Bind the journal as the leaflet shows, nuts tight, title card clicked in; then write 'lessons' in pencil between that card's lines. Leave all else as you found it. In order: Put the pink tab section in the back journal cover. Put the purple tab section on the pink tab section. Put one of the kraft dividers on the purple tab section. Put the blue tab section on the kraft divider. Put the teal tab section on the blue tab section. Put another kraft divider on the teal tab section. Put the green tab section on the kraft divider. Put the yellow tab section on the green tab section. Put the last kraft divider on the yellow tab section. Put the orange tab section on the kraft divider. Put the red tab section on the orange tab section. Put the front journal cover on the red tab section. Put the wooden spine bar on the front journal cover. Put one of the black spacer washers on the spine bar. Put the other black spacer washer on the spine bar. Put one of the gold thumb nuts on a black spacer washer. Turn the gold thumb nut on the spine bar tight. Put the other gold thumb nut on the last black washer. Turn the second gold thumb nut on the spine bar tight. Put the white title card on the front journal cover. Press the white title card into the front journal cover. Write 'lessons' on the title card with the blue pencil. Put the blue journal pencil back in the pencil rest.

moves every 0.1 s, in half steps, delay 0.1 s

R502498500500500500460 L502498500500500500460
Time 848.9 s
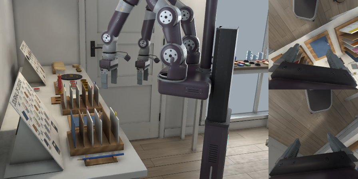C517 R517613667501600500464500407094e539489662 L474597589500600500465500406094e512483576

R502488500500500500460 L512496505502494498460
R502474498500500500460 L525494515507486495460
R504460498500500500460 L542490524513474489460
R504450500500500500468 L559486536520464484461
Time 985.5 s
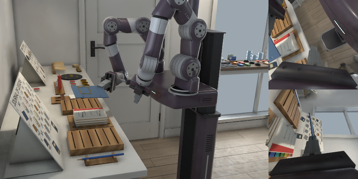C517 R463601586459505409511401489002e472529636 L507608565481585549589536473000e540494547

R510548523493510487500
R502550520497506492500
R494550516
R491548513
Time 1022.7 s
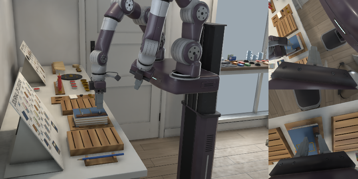C517 R462618574500600500529500404034e488501601 L507591565481585549589536473000e540477547

R460486598
R455490604
R455494608
R457498608
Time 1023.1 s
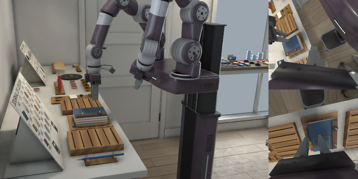C517 R454615593500600499529499404034e483497614 L507591565481585549589536473000e540477547

R457500608
R457504608
R459508608e464504561 Le502500500
R459510608
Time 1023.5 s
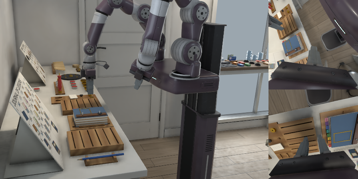C517 R445615616501600499529499404034e476496627 L507591565481585549589536473000e540477547

R457512608
R459516608504500502500
R461518609
R461520607
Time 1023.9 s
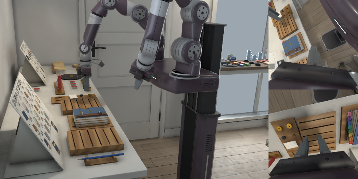C517 R437618639501600499529499404034e470499642 L507591565481585549589536473000e540477547

R461522601
R464524593
R474522576
R480520558
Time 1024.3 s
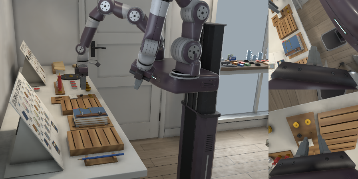C517 R429623660500600499529499404034e465506655 L507591565481585549589536473000e540477547

R483524547
R486530539
R491534531
R494534523
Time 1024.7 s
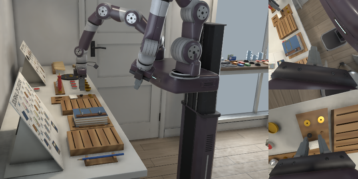C517 R425629671500600500529500404034e462512662 L507591565481585549589536473000e540477547

R499520514
hold
hold
hold
